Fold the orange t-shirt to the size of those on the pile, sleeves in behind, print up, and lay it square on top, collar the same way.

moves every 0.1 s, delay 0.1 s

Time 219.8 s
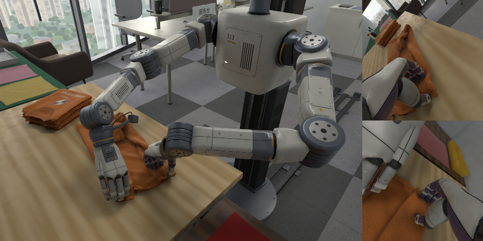C534 R453641377495600495551499414041t515520624i521576625m504577625r487576622l472579609e467583475 L485641397499600502558503419042t515481624i521424625m504423625r487423622l472422609e578591366

Lm500499500
hold
Rt500504499i500499500m500499500r500494500l500495500 Lt500495499i500501500m500501499r500506500l500506500
Rt501512499i500495500m500497500 Lt500489499i500504500m500503500
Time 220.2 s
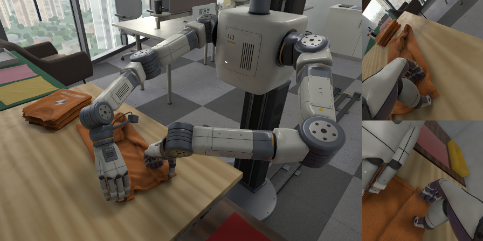C534 R453641377495600495551499414048t515515625i521578625m504577625r487578621l472580609e467583475 L485641397499600502558503419047t515484625i521423625m504422625r487422622l473420609e578591366

Rt501518497i500492499m500496499 Lt501483497i500507499m500504499
Rt501518497i500491499m500495499l500498500 Lt501484497i500508499m500505499r500502500
Rt501514497i500492499m500495499r500497500l500496500 Lt501488497i500507499m500506499r500503500l500503500
Rt500505499m500496500r500496500l500495500 Lt500497500m500504500r500504500l500504500
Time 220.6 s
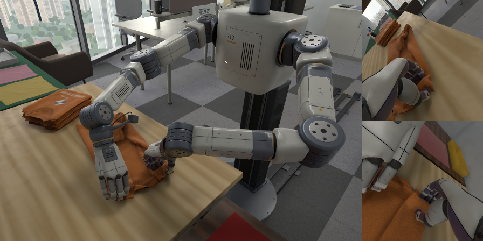C534 R453641377495600495551499414024t516532622i521570624m504573624r487572621l472574609e467583475 L485641397499600502558503419023t516467622i521430624m504427624r487428622l473426609e578591366

Rt500501500m500496500r500495500l500495500 Lt500499500m500503500r500505500l500504500
Rt500497501r500495500l500496500 Lt499502501r500504500l500504500
Rt500499501m500498500 Lt500499500i500502500m500502500r500503500
Rt500499501l500498500 Lm500502500l500502500
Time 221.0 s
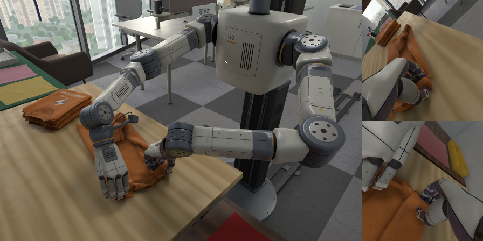C534 R453641377495600495551499414019t516534622i521567624m504568624r487566621l472568609e467583475 L485641397499600502558503419019t516466622i521432624m504430624r487433622l473431609e578591366

Rt500505499i500497500m500497500r500498500l500498500 Lt500494499i500505500m500503500l500502500
Rt501509498i500494500m500496500 Lt500492498i500506499m500504500r500502500
Rt501509497i500494499r500498500l500498500 Lt500492498l500502500
Rt501508498i500494499m500496500r500498500l500497500 Lt501493498i499505499m500504500r500503500l500503500
Rt500507498i500495499m500496499r500497500l500497500 Li499505499r500503500
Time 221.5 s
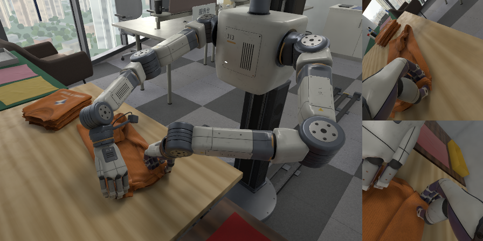C534 R453641377495600495551499414010t516539621i521563624m504565624r487564621l472566609e467583475 L485641397499600502558503419009t516460621i521437624m504435624r487435622l473433609e578591366

Ri500495499 Lm500503499l500502500
Rt501506498i500495499m500497499r500497500l500498500 Lt501495498i500505499m500503499r500502500l500502500
Rt501507498i500494499m500497500l500498500 Li500505499r500502500l500502500
Rr500498500
Rm500497500l500498500 Lt501494499i500506499m500502500
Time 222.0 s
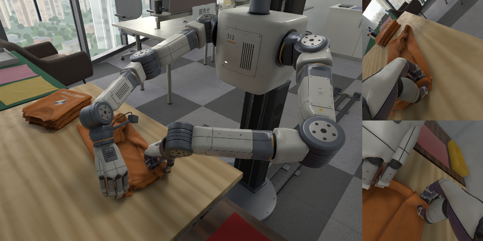C534 R453641377495600495551499414006t516541621i521561624m504562625r487560621l472562609e467583475 L485641397499600502558503419006t516458621i521438624m504438624r487439622l472437609e578591366

Rt501508497i499494498m500496499r500498500 Lr500501500l500501500
Ri499493498l500498500
Rr500498500 Lt501492497i500507498m500504499r500502500l500502500
Rm500496499 Lr500502500l500502500
Rt501509497 Lr500502500
hold
Ri500493498r500499500l500499500 Li499508498
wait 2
R504501494499499502500t501510497 L504501494m500504499r500501500
R508500488498499504500 L508500488499500500500t501491497l500501500
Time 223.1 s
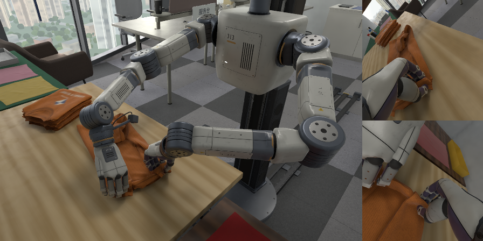C534 R453641377495600495551499414004t516541622i521560625m504560625r487557622l472558609e467583475 L485641397499600502558503419004t516458622i521439625m504439624r487442622l472440609e578591366

R511499485497500505500m501496499 L511499485
R511498486497500505500i500492497m501495498r500499500l500499500 L510498485r500501499
R509497489497500505500t501510496i500492498 L508498489499500499500r500502499
R507496490497500505500e500494498 L506496491i500508498
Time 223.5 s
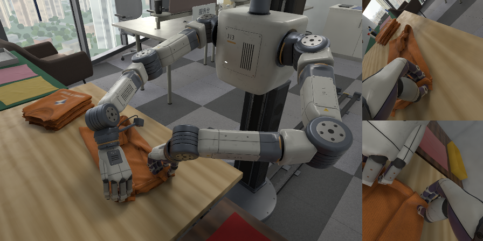C534 R456641372489599492551499414004t516541622i521560625m504560625r487556622l472558609e468583473 L489640392499600502558502419004t516458622i521439625m504439625r487442622l472441609e581590365

R505495493497500505500r500499500 L505495493r500501500
R505495494498500505500t501511496m500495498l500499500 L504494494l500501500
R504495496498500505500i499492497 L503494496t501490496i500509497r500501500
R502493498498501505500 L501492498499500499500
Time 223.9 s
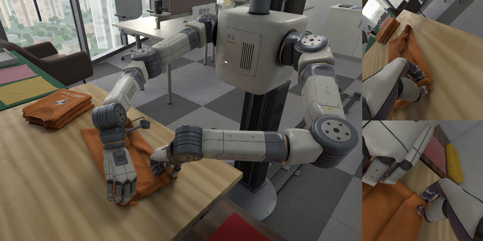C534 R458639369483598489551499414004t516541622i521560625m504560625r487556622l472557609e468581473 L490639389499600501558501419004t516458622i521439625m504440625r487443622l472441609e583589364

R499488501498500503500i499491497r500499500 L500488500m500504498
R498483502 L499483502499501500500e498489497
R497476504 L497476504500501500500
R496471506 L496472505m501504499
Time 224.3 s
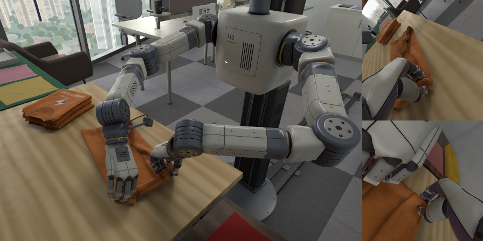C534 R458634369478597487551500414004t516541622i521560625m504560625r487555622l472557609e465578474 L491634389500600500558500418004t516459622i521439625m504440624r487444622l472442609e583587363

R495469508 L495469507500501500500
R494470509 L494470509
R492472511e489482510 L493472512500501500500
R491474513501499498500 L491474514
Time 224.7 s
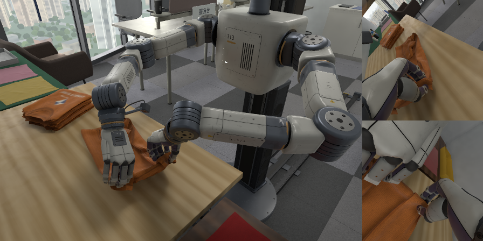C534 R457625371478597487551500414004t516541623i521560625m504560625r487555622l472557609e462573478 L489625391500600500557500418004t516459622i521439625m504440625r487444622l472442609e581582362

R488475516502498498500 L488475517501501500500
R486477519502498497500 L486477519e482487503
R485479521 L485480522500501500500
R484483523501499498500 L485482522
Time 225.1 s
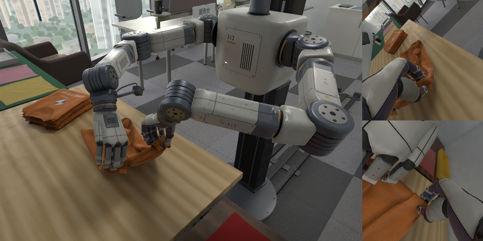C534 R452613377480597488553500415004t516541623i521560625m504560625r487554622l472557609e458568483 L485613398500600500556500417004t516459622i521439625m504440625r487444622l472442609e575578363

R484486522501498498500 L485485523500501500500
R484489521501499498500 L485488522
R485490522502499498500 L484491522
R484492523 L484492522
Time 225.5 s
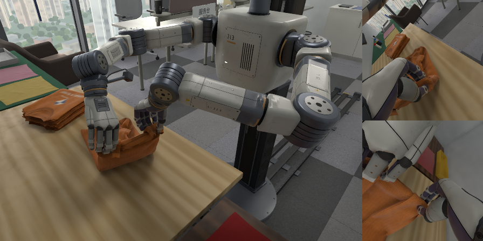C534 R446607386483598488554500416004t516541622i521560625m504560625r487554622l472557609e453566490 L479607406500600500555500417004t516459622i521439625m504440625r487444622l472442609e567575366

R483493523501499498500e491496518 L484494524
R484496522501499498500 L485495523e481494509
R489498515 L490498515
R496499506
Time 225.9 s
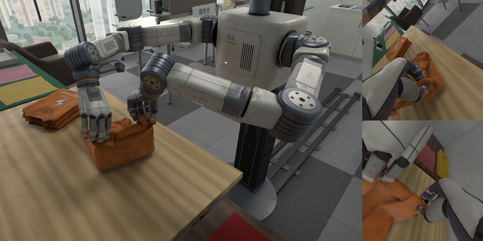C534 R440605395485598490555500417004t516541622i521560625m504560625r487554622l472557609e450565497 L473605415500600500555500417004t516459622i521439625m504440625r487444622l472442609e560573369

L500501500
hold
hold
hold
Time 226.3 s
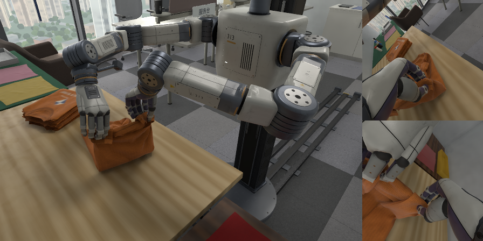C534 R440605397486599490555500417004t516541622i521560625m504560625r487554622l472557609e450564498 L472605417500600500555500417004t516459622i521439625m504440625r487444622l472442609e558572370

hold
hold
R494501509499499500500 L495501508499500499500
R488503519498499499500 L489503517498500499500
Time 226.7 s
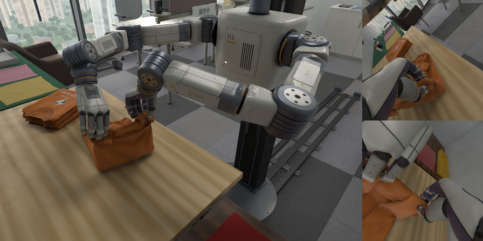C534 R439605397486599490555500417004t516541622i521560625m504560625r487554622l472557609e450564498 L472605417500600500555500417004t516459622i521439625m504440625r487444622l472442609e558572370

R483505526497499498500 L484505525498500499500
R484506526497499497500 L483506525498500499500
R485507524497498498500 L484507523498500498500
R485508523498498498500 L485508523498500498500
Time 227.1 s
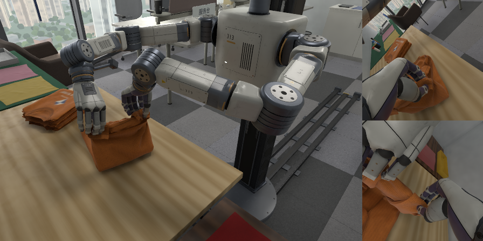C534 R434606405488598487556496417004t516541622i521560625m504560625r487554622l472557609e447567507 L467606425502600498555497417004t516459622i521439625m504440625r487444622l472442609e552572374

R484510524497499498500 L485509524497500499500
R482512526496499498500 L483511526497500499500e479498518
R482515527496499498500 L483514526497500498500e478497520
R482516526496499498500m500495498 L482516525497500498500
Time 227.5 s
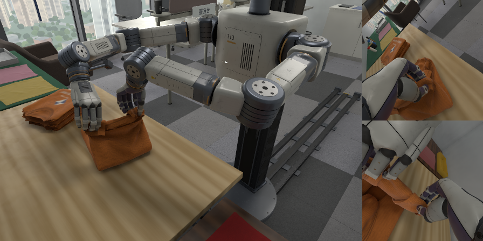C534 R428610414490598482558491419004t516541622i521560625m504560625r487554622l472557609e445572516 L461610433504600494555493417004t516459622i521439625m504440625r487444622l472442609e543572381

R484517524496499498500 L483516524497500499500
R484517523496499498500 L484517524497500499500
R485517522497499498500 L485517523497501499500
R485516522497500499500e500507516 L486516522498502498500e482498522
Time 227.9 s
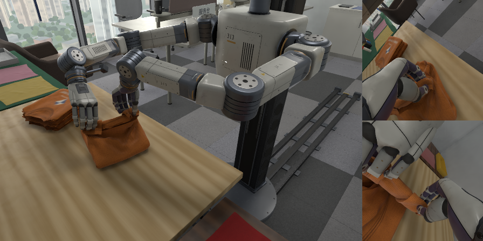C534 R423615423493597477559486420003t516541622i521560625m504560625r487554622l472557609e445577524 L456615442506599491555489417004t516459622i521440625m504440625r487444622l472442609e535572390

R486516521497500499500 L486516521498502499500e482494523
R486516520497500499500 L486515519498502499500e484495523
R488516518497499499500 L488515518498503499500e486500523
R489515516497499499500 L489514516498503499500
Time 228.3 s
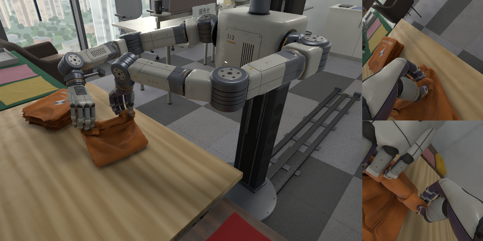C534 R417621431494596473559481421003t516541622i521560625m504560625r487554622l472557609e445580530 L450622450508599487553485416004t516459622i521440625m504440625r487444622l472442609e529571399

R490513514497499499500 L491514514498503499500
R491512512 L492513512498502499500
R493512511499500499500 L493511511498502499500
R494511509499500498500 L494510509498503500500
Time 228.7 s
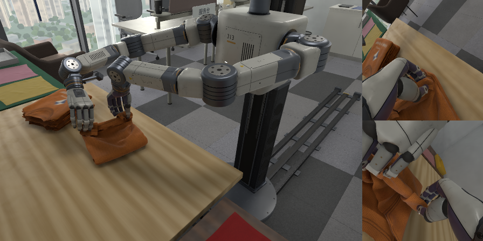C534 R413628437496595469559477423003t516541622i521560625m504560625r487554622l472557609e446584533 L446628457509598484549482415004t516459622i521440625m504440625r487444622l472442609e524573408

R495510508 L495510508499503500500
R496508506499499499500 L496509506499503500500
R498506504 L498505504
R499503501499500500500
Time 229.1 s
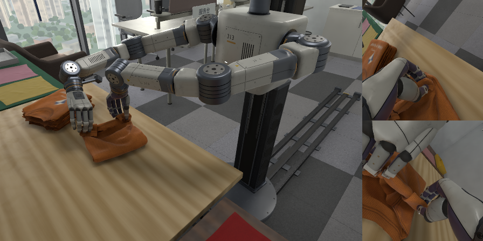C534 R411631440498595468559475423003t516541622i521560625m504560625r487554622l472557609e447586534 L444631460509598482546480414004t516459622i521440625m504440625r487444622l472442609e522575414

R500500500 L500500500
hold
hold
hold
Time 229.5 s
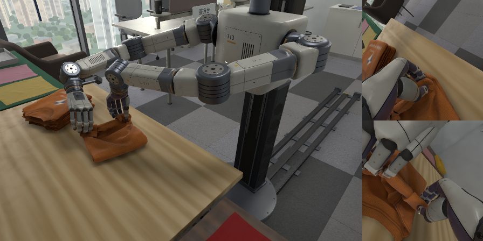C534 R411632441498594467559475424003t516541622i521560625m504560625r487554622l472557609e447586534 L444632460509598482545480413004t517459622i521440625m504440625r487444622l472442609e522575414

R501503497 L501503498
R503506495 L502506497
R504507494 L503507496
R503505495 L502505497
R502503497
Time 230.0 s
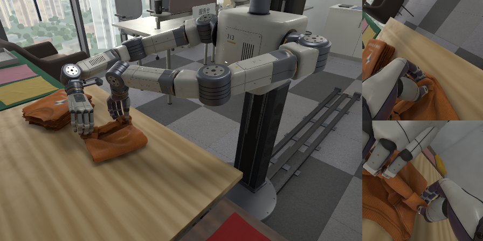C534 R412634440498594467559475424003t516542622i521560625m504560625r487554622l472557609e447587533 L444634459509598482545480413004t517459622i521440625m504440625r487444622l472442609e522576413

hold
Rt500506498i500493498m500496499r500501500l500501500 Lt500493498i499506498m500503499r500499500l500499500
R500500500t499497500i500499499m500500499r500506500l500506500 Lt499503501i499501500m500499500r500496500l500495500
Rt499491502i500502500m500502500r500508500l500508500 Lt499509502i500498500m500497500r500494500l500493500
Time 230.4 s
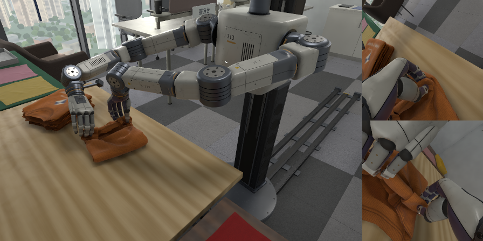C534 R412635439498594467559475424004t516541622i521560625m504560625r487555622l472557609e447588533 L445634459509598482545480413004t516459622i521440625m504440625r487444622l472442609e522576413

R500499500t499490502m500503500r500507500 L500499499t499510501r500494500
Rt499491501i500503500 Lt499509501
Rt500493500i500504500m500504500r500504500l500504500 L500499500t499507500i500497500m500497500r500496500l500496500
Rt500497500i500503500 Lt500503500
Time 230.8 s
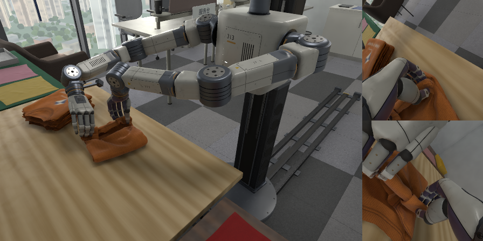C534 R412634439498594467559475424016t515531624i521562625m504562625r487563622l472564609e447588533 L445634459509598482545480413016t515469624i521438625m504437625r487437622l472435609e523576413

hold
hold
R500499500t500498500i500503500m500503500r500503500l500503500 L500499500t500502500i500497500m500497500r500497500l500497500
hold
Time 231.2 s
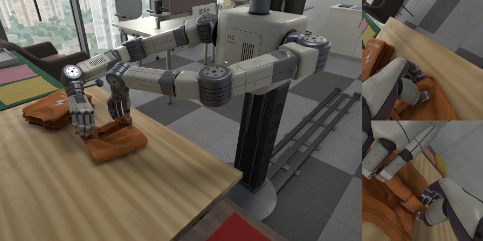C534 R412634439498594467559475424022t515528624i521565625m504565625r487565622l472568609e447588533 L445634459509598482545480413022t515472624i521435625m504435625r487435622l472432609e522576413

R500498500t500496500i500504500m500503500r500504500l500504500 L500498500t500504500i500496500m500496500r500496500l500497500
R500497500i500502500 L501497499
R501495499t500497500i500503500m500503500r500503500l500503500 L501495499t500503500i500497500m500497500r500497500l500497500
R502493497 L502493498
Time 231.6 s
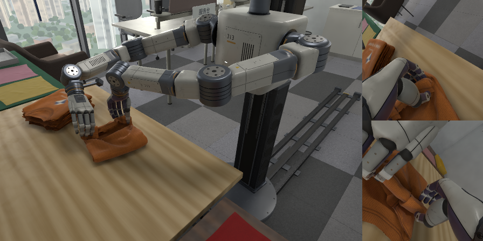C534 R412634439498594467559475424029t515525624i521569625m504569625r487569622l472572609e447587533 L445633459509598482545480413029t515475624i521431625m504431625r487431622l472429609e523576413

R502490496t500497500i500503500m500503500r500502500l500502500 L502491497t500503500i500497500m500498500r500498500l500497500
R503488496 L502489495
R503488496i500501500r500501500 L503489496
R502492497 L502492498
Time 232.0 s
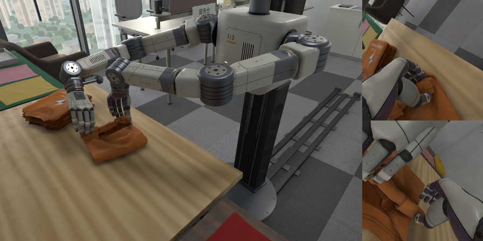C534 R413630438498594467559474424035t515522624i521572625m504572625r487572622l472574609e447586533 L445630458509598482545480413034t515478624i521428625m504429625r487428622l472426609e523574411

L501497499
hold
hold
hold
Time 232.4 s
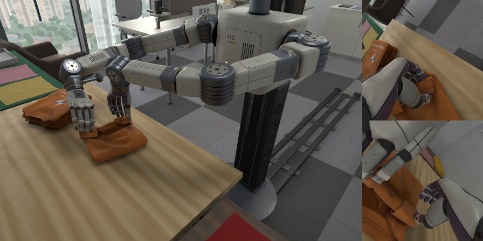C534 R413628437498594467559475424036t515521624i521572625m504572625r487572622l472574609e447585533 L446628457509598482545480413035t515478624i521428625m504428625r487428622l472426609e523573410

hold
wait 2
R500500499505501501500 L500499497504501502500
R500500498510502502500e497486493 L500497493508502504500t500499500r500503500l500504500
R500499496513503503500 L500497490511503505500t500500501r501500500l501500500
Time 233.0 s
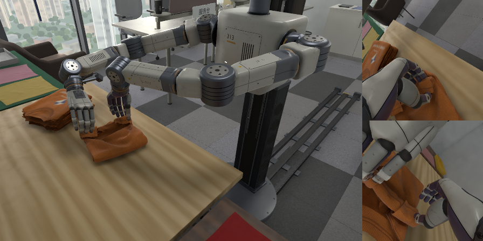C534 R413628437497596471559478422036t515521624i521572625m504572625r487572622l472574609e446585532 L446628457508599485545483412035t515478624i521428625m504428625r487428622l472426609e524574409

R500500496513503504500 L500498491512503505500r500499500e510510484
R500502497512503503500 L500499494512503505500r500498500l500498500e510508485
R499502498512503503500t500502500 L500499495512503506500t500498500r500502500l500502500e510508485
R500502497513503503500t500501500i500499500 L500500495512503506500t500499499i500501500r500501500l499500500e510510487
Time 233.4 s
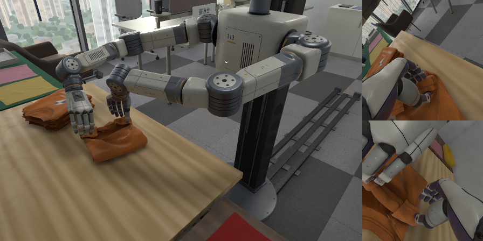C534 R413629436493599485557492418036t515521624i521572625m504572625r487572622l472574609e445579528 L445627454501600498542498409035t515478625i521428625m504428625r487428622l473426609e528578402

R501503497512503504500 L500501495512503506500r500499500e509510489
R500505498509503503500 L500503497509503504500t500501500r500499500l500499500e507506493
R500508500506502502500t500501500r500499500 L500506499505502502500t501500500i500499500
R499511501504501501500t501500500m500499500 L500509501503501501500t501495500i500502500m500501500
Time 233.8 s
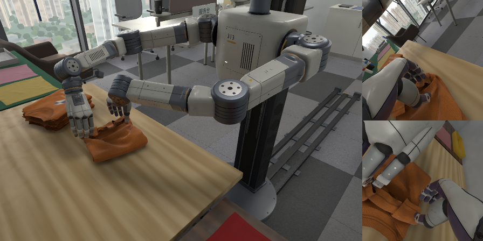C534 R413630436488599502553508415034t515523624i521571625m504572625r487572622l472574609e445576523 L445628453494599514537515409034t515478624i521429625m504428625r487428622l472426609e531581398

R500513501503501501500t501500500 L500511501503500501500t500499500i500501500
R500512500503501501500t500499500 L500511500503501501500t500501500
R500509500503501501500t499500500r500497500l500496500 L499509500503501501500t500501500i500499500m500499500r500504500l500504500
Rt500507499i500497500m500498500r500495500l500494500 L499505502502501501500t500495499i500502500m500501500r500506500l500506500
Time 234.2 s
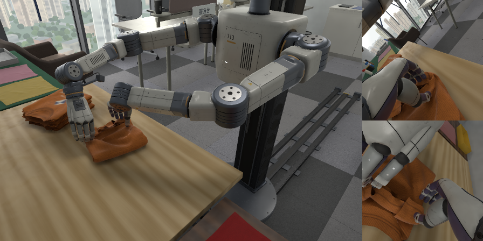C534 R413635436487599507551512415034t515522624i521571625m504571625r487571622l472574609e445577521 L445632453493598518536519409032t515477624i521430625m504429625r487428622l472426609e532584398

R499502502t501513497i500494499m500497499 Lt501488498i500505499m500502500
R499500502t502518496i500491498m501495499r500497500 L499500502t501483496i500509498m500504499
R498500502i500492498m501495499r500497500l500498500 L499499502t501486496m500504499r500502500l500502500
R498499502t501509498r500497500l500497500 L499499503t501491497i500506499m500504499r500502500l500502500
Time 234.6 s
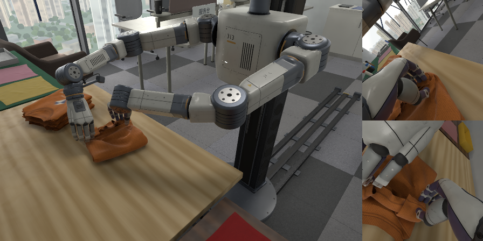C534 R413636437487599508551513415018t516534622i521566624m504568625r487567622l472568609e445577521 L445632454493598519536521409018t516466622i521434624m504431625r487434622l472432609e532586399

R498499503t500505499i500496500m500496500r500496500l500496500 L499499503t500499500i500502500r500503500l500503500
R499499503 L499500504t498510504i500498502m500503501r500502500
R499499503t500503499i500496499m500496499r500497500l500497500 L499499503t498509504i500499502r500503500l500503500
R498500503t500504499i500496499r500497500l500497500 L499499503t499506503m500503501
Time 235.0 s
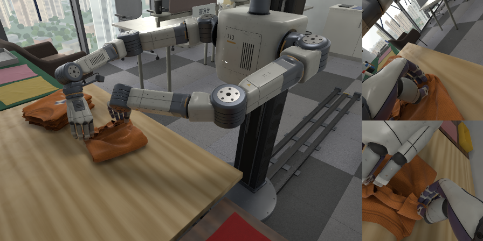C534 R412635438487599508551513415004t517543620i521560624m504563624r487562622l472565609e445577521 L444632455493598519536521409009t516461621i521439624m504435624r487437622l472435609e531586400

R498500503m500497499r500497500l500497500 L498499503t500500501i500504500m500504500r500504500l500504500
R498500503 L498500504t500498501m500505500
R499499503t500503499i499496499m500498500r500498500l500498500 L499500504t500498500i500501500m499500500r500504500l501504500
R499500502t500504499 Lt501492498i500504499m500501499r500504500l501504500
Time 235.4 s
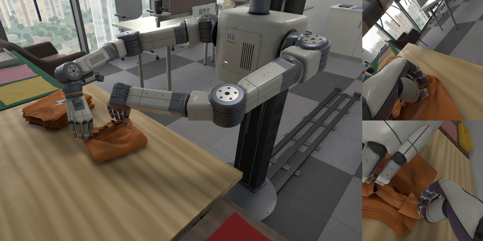C534 R411635439487599508551513415000t517544620i521558623m504560623r487559622l472561609e445577522 L444632457493598519536521409010t515466624i521441625m504440625r487441622l472439609e530585401

R499500502 L500499502t500498499i500501500m500501500r500504500l500504500
R499500501i500495499m500498500r500499500l501499500 Lt501493498i500503499m500503500
Rt500505499r500499500 Lt501490496i500505498m500504499
Rr500498500l500499500 Lt499502501i500501500m500503500r500498500l500498500
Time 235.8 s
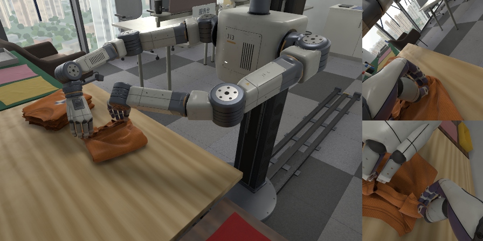C534 R411635440487599508551513415000t516544621i520558624m504558624r487558622l472560609e445577523 L444632458493598519536521409003t516460623i521443624m504442625r487445622l472443609e530585401

Rt500506498i500494498m500498500l500498500 Lt499503501m500499500r500501500l500501500
Rr500498500 Lt500498500i500502500m500501500
Rt500506498i500493498m500498500l500498500 Lt502487496i499507498m500503499r500503500l500503500
hold
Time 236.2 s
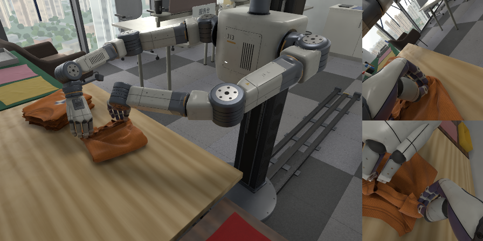C534 R411635440487599508551513415000t516544621i521558624m504557624r487556622l473558609e445577523 L444631458493598519536521409000t515458622i521445624m504443624r487446622l472444609e530585401

Rm500498499r500499500 Lm500503499r500502500
Rt500507497i499493498l500499500 Lt501492497i500507498r500502500l501502500
Rm500497499r500499500 Lm500502500
Li500508497
Lt502491496r500501500l500501500
Rt501508497i500492497 Li499508497m500502499
